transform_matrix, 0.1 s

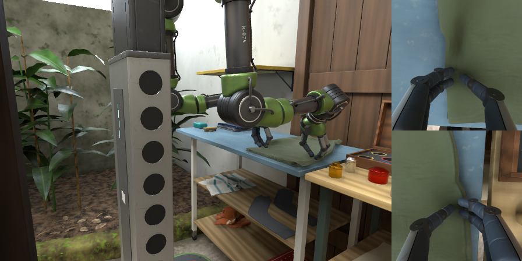R 496 -192 825, 31 5 -95, 14 -99 0, 6, tips 0 -12 145, 12 11 147, -12 10 146. L 461 37 821, 24 0 -97, 0 -100 0, 10, tips 0 14 146, 12 -13 146, -12 -12 146. Base. Camera -326 -722 1073, 49 86 -18, 87 -50 0
right matrix: 0.942 0.141 0.306 0.496 0.133 -0.990 0.046 -0.192 0.309 -0.003 -0.951 0.825; gripper: 0.006; thumb: 0.000 -0.012 0.145; index: 0.012 0.011 0.147; middle: -0.012 0.010 0.146
left matrix: 0.970 -0.003 0.244 0.461 -0.002 -1.000 -0.001 0.037 0.244 0.000 -0.970 0.821; gripper: 0.010; thumb: 0.000 0.014 0.146; index: 0.012 -0.013 0.146; middle: -0.012 -0.012 0.146
base: 0.000 0.000 0.000

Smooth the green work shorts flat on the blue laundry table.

right matrix: 0.942 0.140 0.305 0.498 0.134 -0.990 0.043 -0.202 0.308 0.000 -0.951 0.823; index: 0.012 0.011 0.146; middle: -0.012 0.011 0.146
left matrix: 0.970 -0.003 0.242 0.461 -0.002 -1.000 -0.004 0.038 0.242 0.004 -0.970 0.818; gripper: 0.012; thumb: 0.000 0.015 0.146; index: 0.012 -0.013 0.147; middle: -0.012 -0.016 0.149
